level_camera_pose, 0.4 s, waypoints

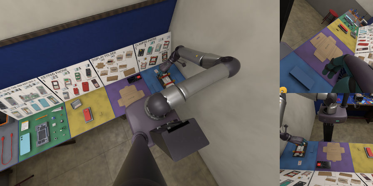R 211 747 475, -3 100 -2, -84 -3 -55, 45, tips 14 17 124, 24 77 125, 6 77 125, -10 41 66, -21 39 59. Base. Camera 932, 0 93 36, 100 0 0
R553687369497600498416497445045t500500500i500500500m500500500r500500500l500500500 B500500500

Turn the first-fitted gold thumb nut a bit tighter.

done
